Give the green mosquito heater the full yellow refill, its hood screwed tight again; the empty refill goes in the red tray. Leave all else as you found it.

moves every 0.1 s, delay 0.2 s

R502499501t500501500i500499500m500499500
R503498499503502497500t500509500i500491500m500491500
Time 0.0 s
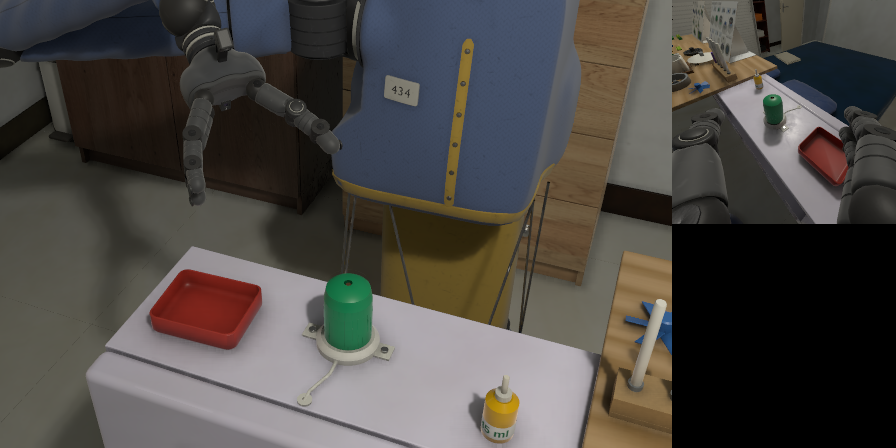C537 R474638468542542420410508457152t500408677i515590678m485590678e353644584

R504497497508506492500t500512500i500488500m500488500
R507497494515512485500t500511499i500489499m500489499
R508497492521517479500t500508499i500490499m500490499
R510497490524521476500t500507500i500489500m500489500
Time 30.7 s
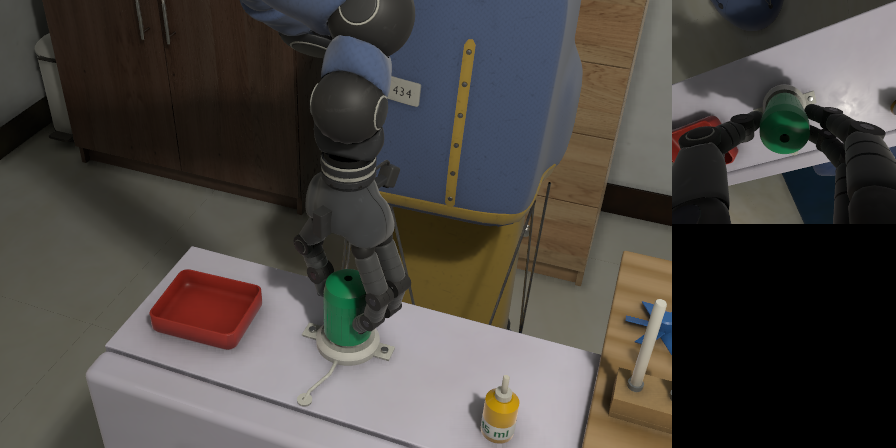C537 R502666437500600500573500431051t500462677i515536678m485536678e428558517

R501498500500463500500e509490504
R501498500500455500500i500482496
R501498500500451500500e512487506
R501498500500451500500
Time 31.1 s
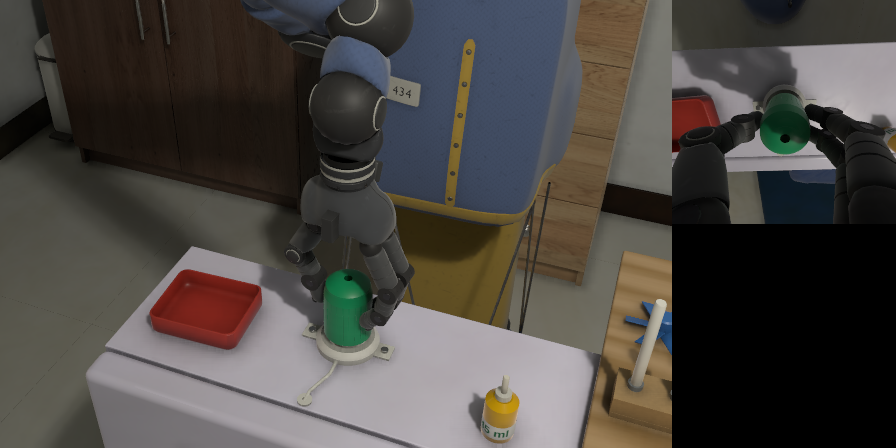C537 R501667437500600500592500461050t500463676i515535678m485535678e430555519

R502498500499451500500e512488507
R502498500499450500500
R502498500500449500500e514487506
R502498500500449500500
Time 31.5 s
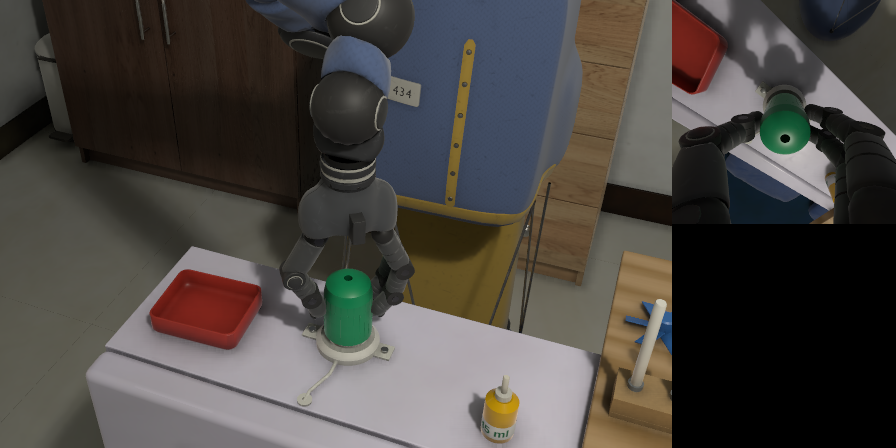C537 R501666436500600500594500533050t500463676i515535678m485535678e435549522

R502498500500449500500e515487507
R502498500500449500500
R502498500500449500500e516487507
R502498500500449499500
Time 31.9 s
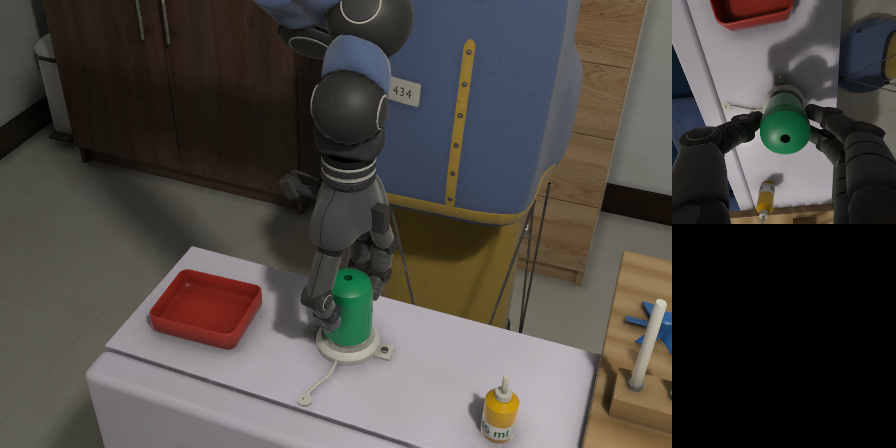C537 R502666436500600500545500589050t500463676i515535678m485535678e442543525

R502498501500449499500e517488507
R502498501500449500500
R503498501500449500500
R502498501500449500500e519489507
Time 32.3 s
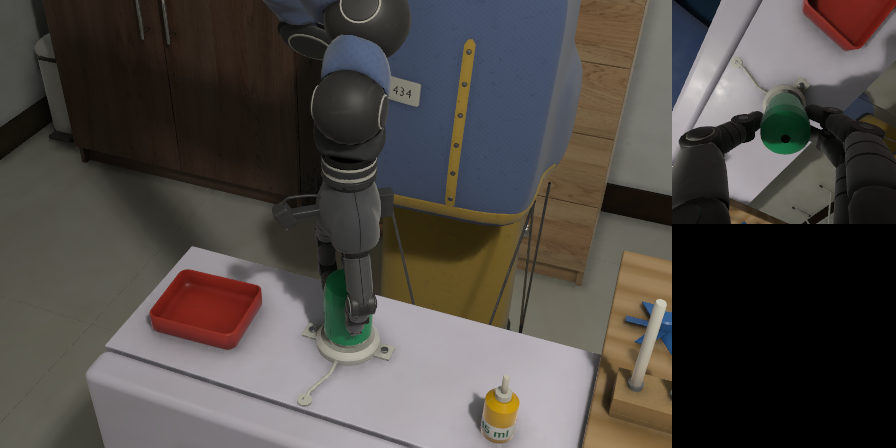C537 R502666436500600500470500595049t500463676i515535678m485535678e449537529

R502498501500449499500
R502497501500447500500e522489508
R502496502500446500500
R502496502500447500500e524489508
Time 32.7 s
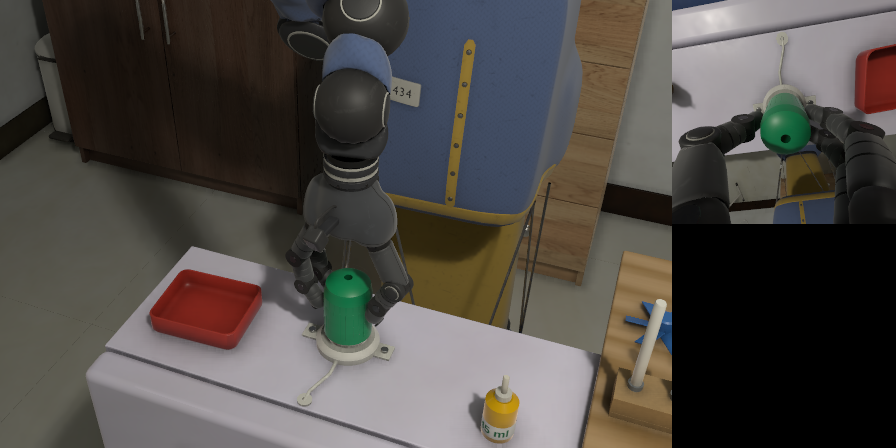C537 R502666436500600500412500547049t500463676i515536678m485535678e458532533

R501495501500451499500e517492505
R501495501500462500500e501499500
R500497501500475500500e489505496
R500499501500488500500
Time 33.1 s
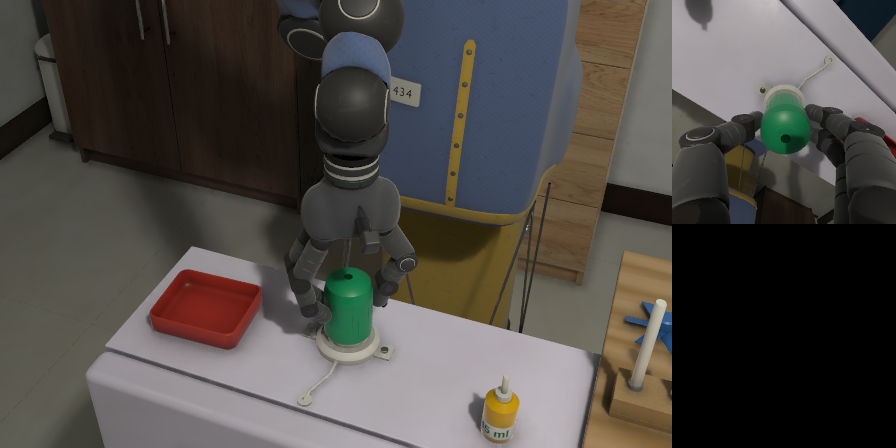C537 R502666436500600500404500471049t500463676i515536678m485536678e468527537

hold
hold
hold
R501491500500502500500e489504497
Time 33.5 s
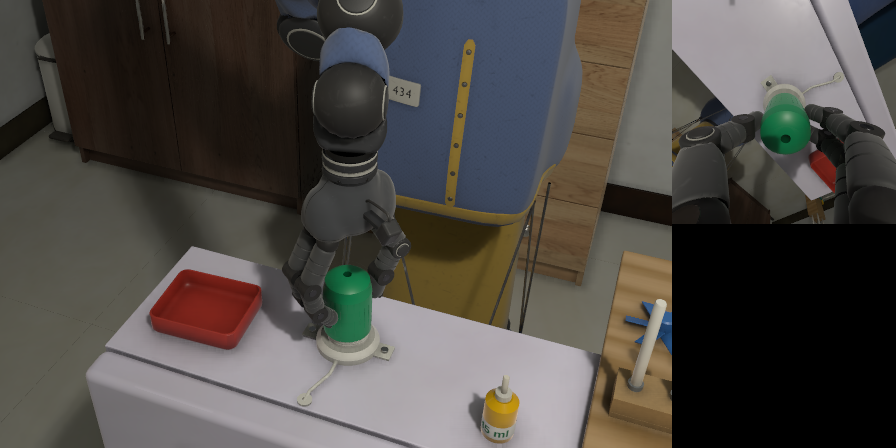C537 R502665436500600500414500450049t500463676i515536678m485536678e466528537

R501482500500503500500e482505498
R501471501500505500500e479505501
R502463501501507500500e480505502
R503454500501509500500e480506501
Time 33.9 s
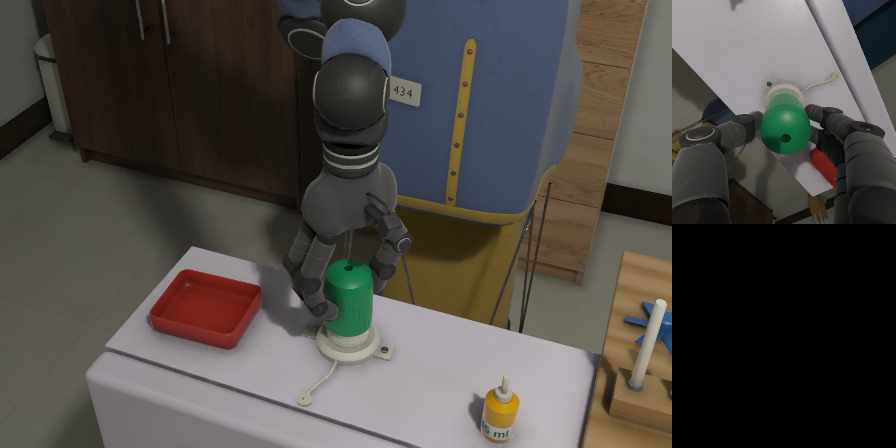C537 R502661436500600499412500452049t500463676i515536678m485536678e461528537

R507453500500511501500e482508497
R519467501500514501500e491509489
R533483502501516500500e504507484
R542495502501517501500e514506482
